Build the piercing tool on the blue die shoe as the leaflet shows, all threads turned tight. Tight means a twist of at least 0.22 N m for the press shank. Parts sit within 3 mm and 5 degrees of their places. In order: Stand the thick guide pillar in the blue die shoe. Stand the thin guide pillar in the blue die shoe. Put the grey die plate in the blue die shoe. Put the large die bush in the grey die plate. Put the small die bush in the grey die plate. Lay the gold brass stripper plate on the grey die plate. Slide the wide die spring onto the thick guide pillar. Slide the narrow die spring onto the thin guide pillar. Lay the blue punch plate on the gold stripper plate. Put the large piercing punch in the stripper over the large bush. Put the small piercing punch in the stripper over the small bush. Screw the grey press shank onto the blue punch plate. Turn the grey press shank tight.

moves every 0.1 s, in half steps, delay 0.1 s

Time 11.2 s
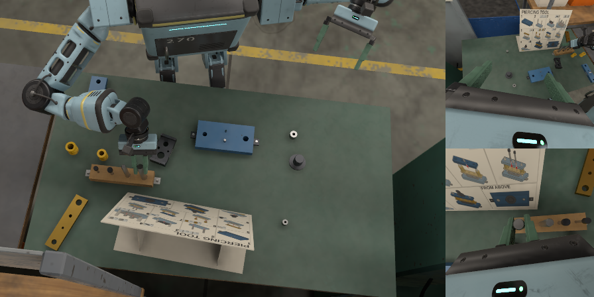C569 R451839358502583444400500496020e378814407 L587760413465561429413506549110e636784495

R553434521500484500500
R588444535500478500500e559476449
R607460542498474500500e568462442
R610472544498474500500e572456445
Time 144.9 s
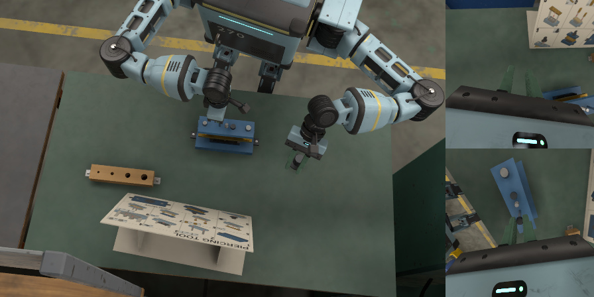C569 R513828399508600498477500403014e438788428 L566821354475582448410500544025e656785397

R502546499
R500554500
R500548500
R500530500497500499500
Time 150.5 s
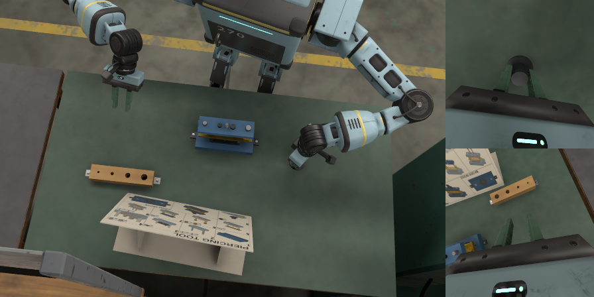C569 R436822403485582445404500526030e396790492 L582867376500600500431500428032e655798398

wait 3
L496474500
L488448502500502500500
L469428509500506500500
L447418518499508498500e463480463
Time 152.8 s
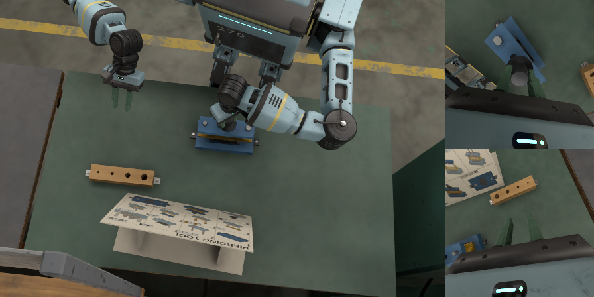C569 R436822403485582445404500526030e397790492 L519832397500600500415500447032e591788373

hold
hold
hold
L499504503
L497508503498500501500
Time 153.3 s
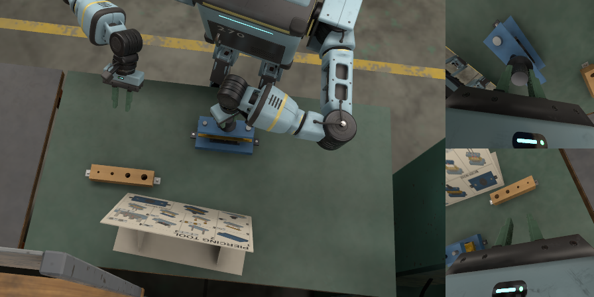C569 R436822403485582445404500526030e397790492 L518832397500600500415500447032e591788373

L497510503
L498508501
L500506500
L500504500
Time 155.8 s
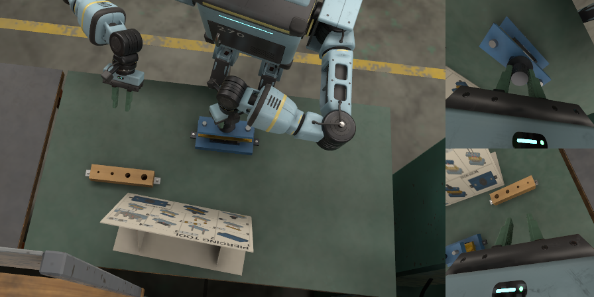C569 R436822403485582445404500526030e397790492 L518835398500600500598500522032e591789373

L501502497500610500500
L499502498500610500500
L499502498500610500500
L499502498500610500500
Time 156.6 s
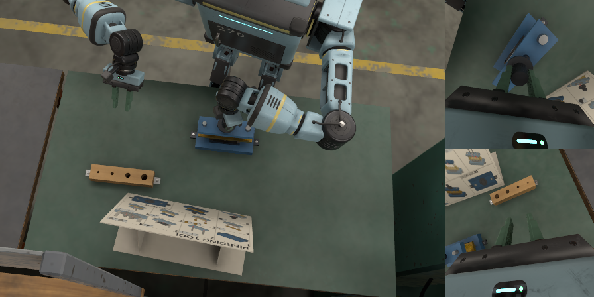C569 R436822403485582445404500526030e397790492 L518835398500600500512500401032e591788373

L499500498500564500500
L499500498500524500500
hold
hold
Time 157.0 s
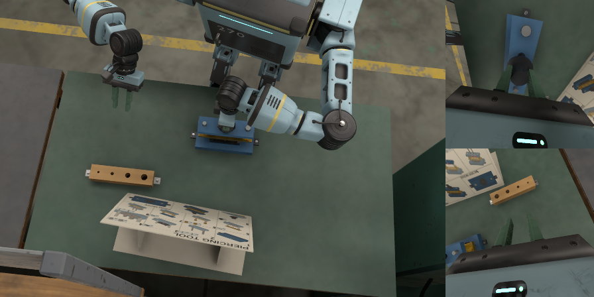C569 R436822403485582445404500526030e397790492 L518835398500600500483500401032e591788373

L500498500
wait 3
L500500500500500500510
L500500500500500500508
hold
hold
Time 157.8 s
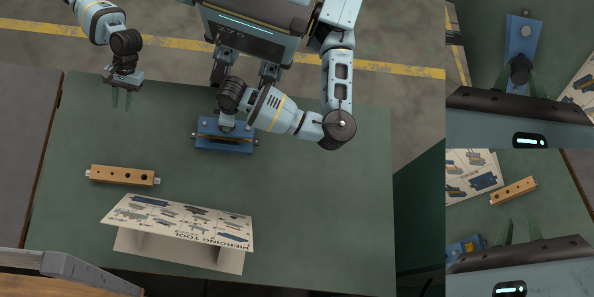C569 R436822403485582445404500526030e397790492 L518835398500600500483500401040e591788373

L500500500500498500500
L500502500500462500500
L500502500500420500500
L500502500500398500500
L500502500500394500500
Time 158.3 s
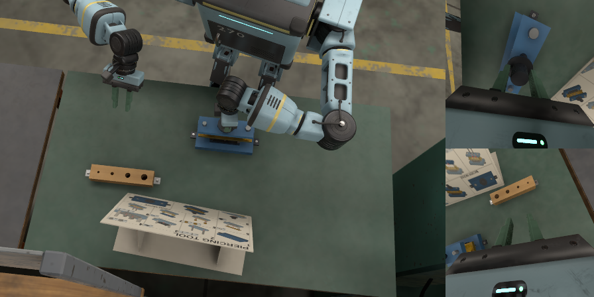C569 R436822403485582445404500526030e397790492 L518835398500600500522500403040e591788373

L500500500500394500500
L500500500500394500500
L500500500500394500500
L500500500500394500500
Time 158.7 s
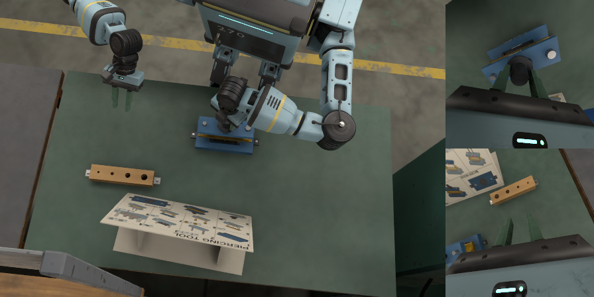C569 R436822403485582445404500526030e397790492 L518835398500600500586500449040e591789373

L500500500500392500500e500494500
L500500500500392500500
L500500500500394500500
L500500500500394500500
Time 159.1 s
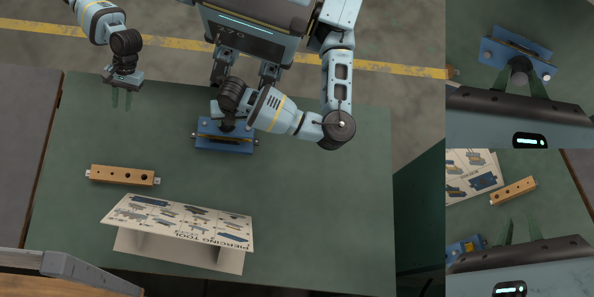C569 R436822403485582445404500526030e397790493 L518835398500600500596500527040e591789373

L500500500498394501500
L500500500498394501500
L500500500500394500500
L500500500500392500500
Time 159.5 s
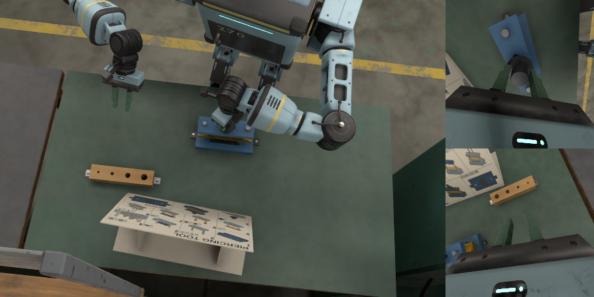C569 R436822403485582445404500526030e397790492 L518835398500600499547501588040e591790373

L500500500500392500500
L500500500500394500500e502496499
L500500500500394500500
L500500500500394500500
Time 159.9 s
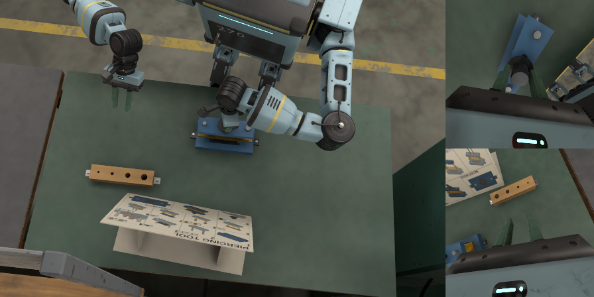C569 R436822403485582445404500526030e397790492 L518835397500600500469500595040e591789373

L500500500500394500500
L500500500500392500500
L500500500500392500500
L500500500500394500500
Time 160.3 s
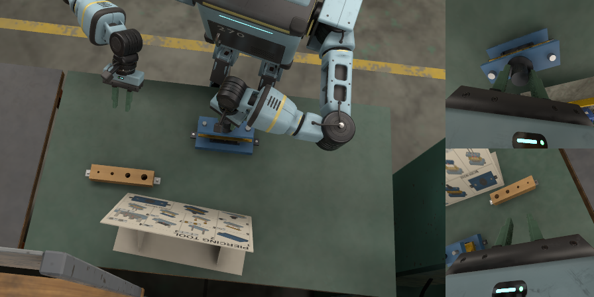C569 R436822403485582445404500526030e397790492 L518835398500600500410500543040e591791373

L500500500500394500500
L500500500500396500500
L500500500500430500500
L500500500499472498500
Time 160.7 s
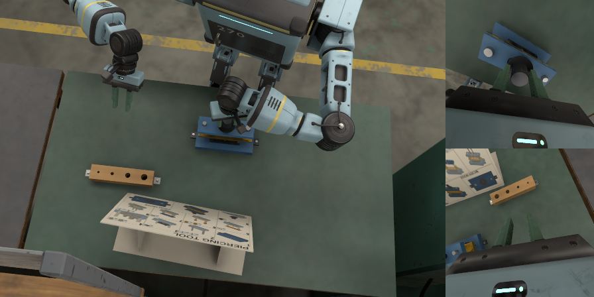C569 R436822403485582445404500526030e397790492 L518835397499600500405499468040e591792373

hold
hold
L500500500500502500487
hold
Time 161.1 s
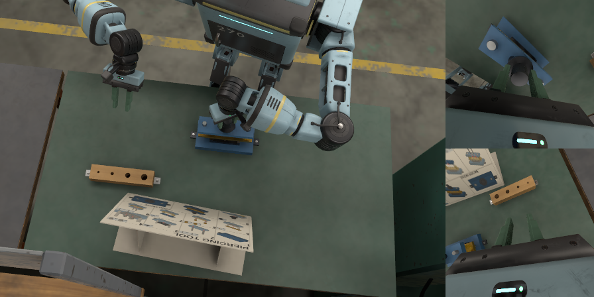C569 R436822403485582445404500526030e397790492 L518835398500600500407500463040e591791374

hold
hold
L500500500500502500500
L500500500500536500500
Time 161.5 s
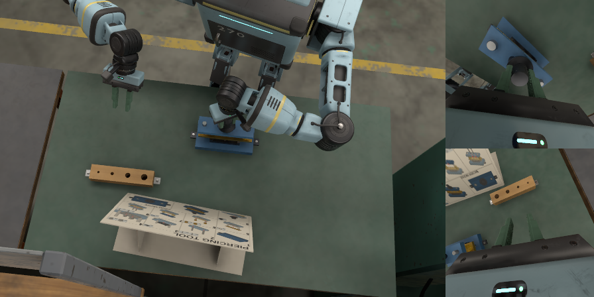C569 R436822403485582445404500526030e397790492 L518835398500600499407500464032e591791374

L500500500500580500500e502492499
L500500500500602500500
L500500500500606500500
L500500500500606500500
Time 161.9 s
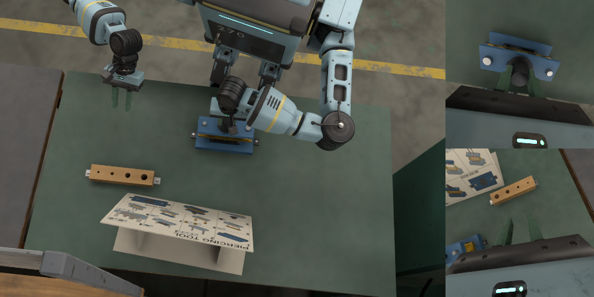C569 R436822403485582445404500526030e397790493 L518835398500600499405500531032e591790373

L500500500502606499500
L500500500502606499500
L500500500500606500500
L502500499500606500500
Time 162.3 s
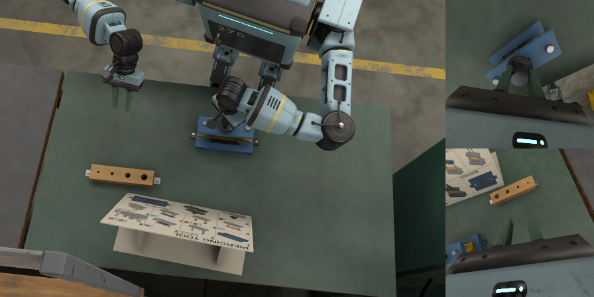C569 R436822403485582445404500526030e397790493 L518835398500600500448500585032e591790373

L502500499500608500500
L502500499500608500500e502492499
L502500499500606500500
L502500499500606500500
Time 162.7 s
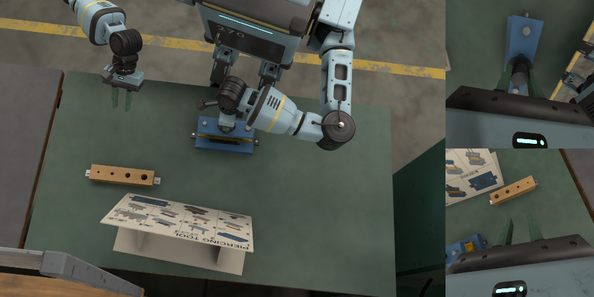C569 R436822403485582445404500526030e397790493 L518835398500600499526501597032e591790373

L502500499500606500500
L502500499500606500500
L501500497500608500500
L501500497500608500500
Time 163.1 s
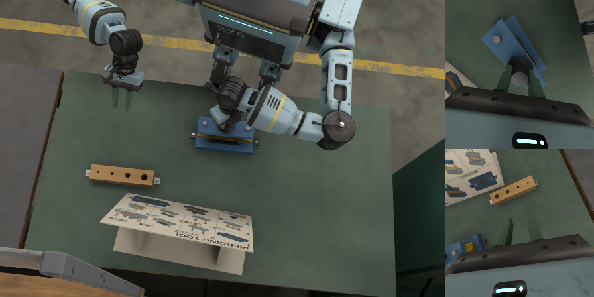C569 R436822403485582445404500526030e397790493 L518835398499600499588501548032e591789373

L501500497500606500500
L501500497500606500500
L499500498500606500500
L500500500500606500500e499490498
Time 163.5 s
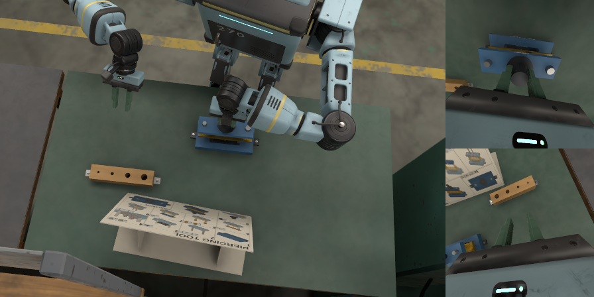C569 R436822403485582445404500526030e397790493 L518835398499600500595500470032e591789373

L500500500500606500500
L499500498500608500500
L499500498500608500500
L499500498500606500500
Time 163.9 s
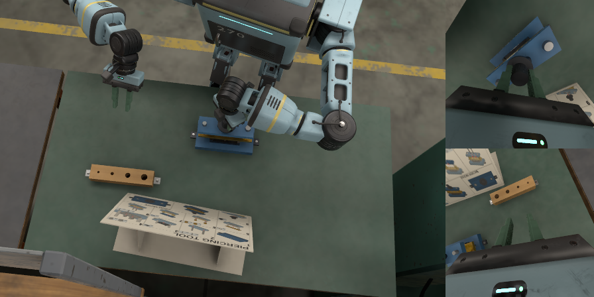C569 R436822403485582445404500526030e397790492 L518835398500600500534500406032e591788373

L500500500500604500500
L500500500500570500500
L500500500500528500500
hold
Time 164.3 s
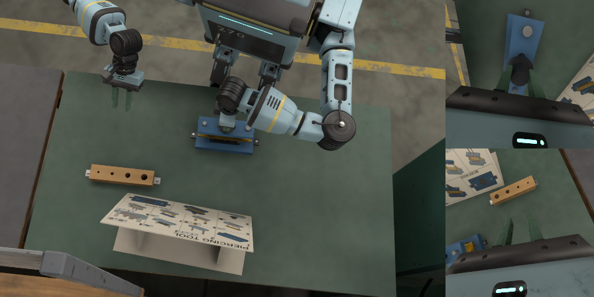C569 R436822403485582445404500526030e397790492 L518836398500600500484500401032e591789373

hold
L499500498500500500510
L500500500500500500509
L500500500500496500500
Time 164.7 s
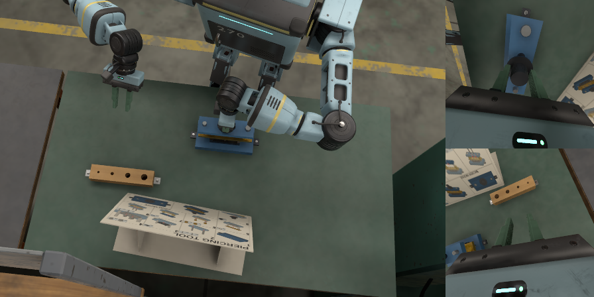C569 R436822403485582445404500526030e397790492 L518836397500600500483500401041e591789373

L500500500500464500500
L500500500500422500500
L500500500500398500500
L500500500500394500500e500494500
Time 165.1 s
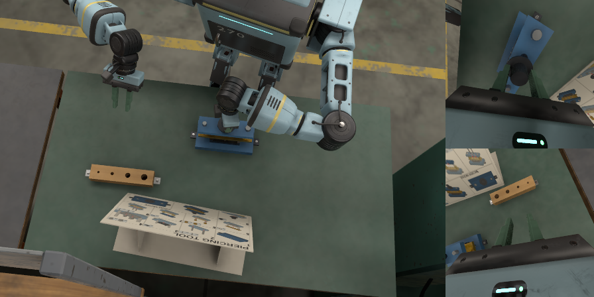C569 R436822403485582445404500526030e397790492 L518835397500600500532500405041e591789373

L500500500500394500500
L500500500500394500500
L500500500500394500500
L500500500500394500500
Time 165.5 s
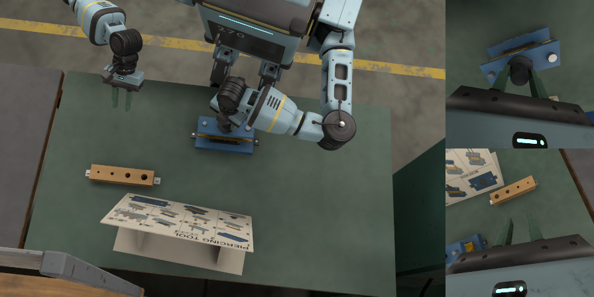C569 R436822403485582445404500526030e397790492 L518836397500600500586500448041e591788373

L500500500500394500500
L500500500500394500500
L500500500500394500500
L500500500500394500500
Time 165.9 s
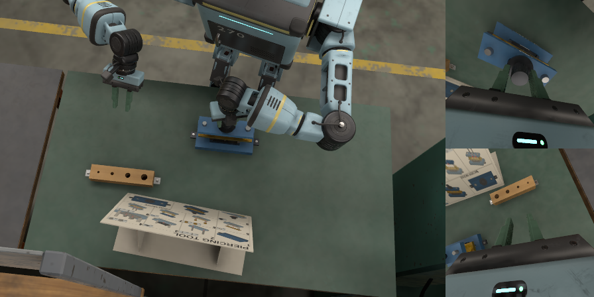C569 R436822403485582445404500526030e397790492 L518835397500600500593500536041e591789373

L500500500500394500500
L500500500500394500500
L500500500500394500500e500496500
L500500500500392500500
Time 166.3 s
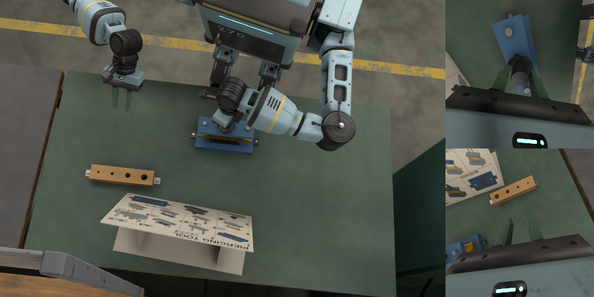C569 R436822403485582445404500526030e397790492 L518835397500600500539500592041e591790373

L500500500500392500500
L500502500500394500500
L500500500499394498500
L500500500499394498500
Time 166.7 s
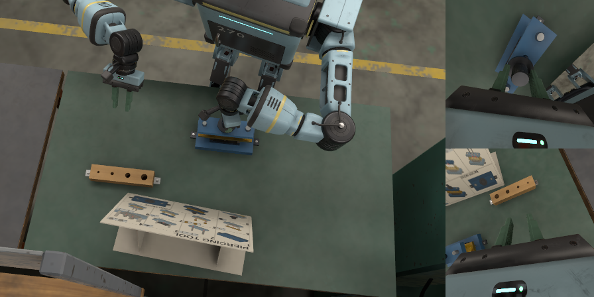C569 R436822403485582445404500526030e397790492 L518836397500600500470500595041e591790373

L500500500498394501500
L500500500498394501500
L500500500500394500500
L500500500500394500500e500498500
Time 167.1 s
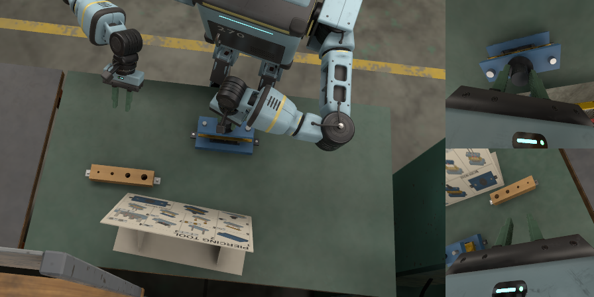C569 R436822403485582445404500526030e397790492 L518836397500600499406500535041e591791373

L500500500500394500500
L500500500500396500500
L500500500500430500500
L500500500500472500500
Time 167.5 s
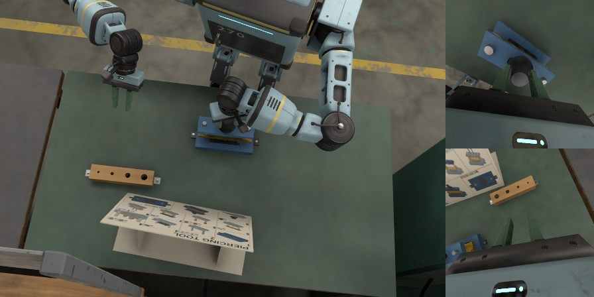C569 R436822403485582445404500526030e397790492 L518836397500600499406500467041e591791373

hold
hold
L500500500500502500484
hold
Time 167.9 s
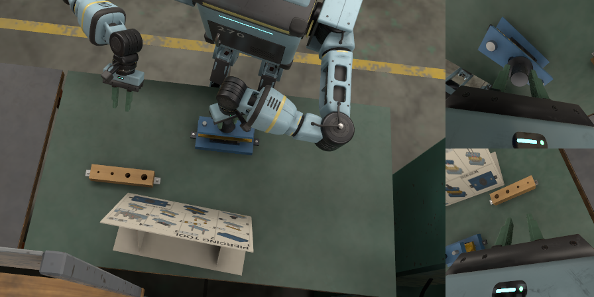C569 R436822403485582445404500526030e397790492 L518836397500600500407500464041e591791373

hold
hold
L500500500500502500500
L500500500500536500500
L500500500500578500500
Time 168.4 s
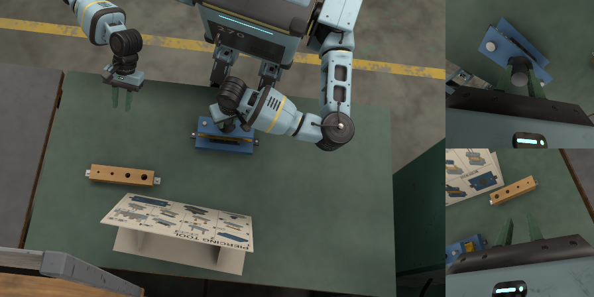C569 R436822403485582445404500526030e397790492 L518836397500600500405500468032e591791373

L500500500500600500500
L500500500500606500500
L500500500500606500500
L500500500500606500500e502490499
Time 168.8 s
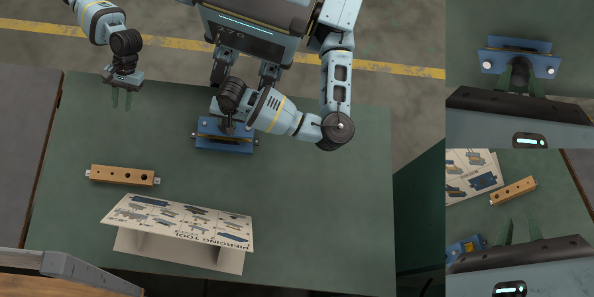C569 R436822403485582445404500526030e397790492 L518836397500600499405500532032e591791373

L500500500500606500500
L502500499500606500500
L502500499500608500500
L502500499500608500500
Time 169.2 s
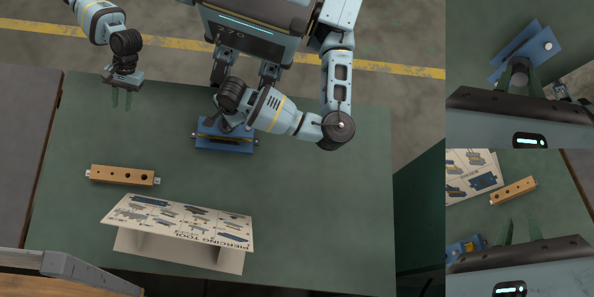C569 R436822403485582445404500526030e397790492 L518836398500600499457500591032e591790373

L502500499500606500500
L502500499500606500500
L502500499500606500500
L502500499499606498500
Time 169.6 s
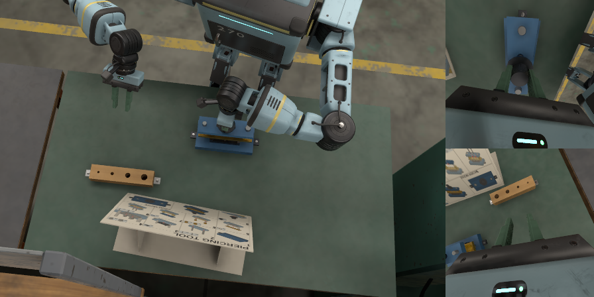C569 R436822403485582445404500526030e397790492 L518836398499600499546501589032e591790373

L502500499499606498500
L501500497500606500500
L501500497500606500500
L501500497499606498500e500490500
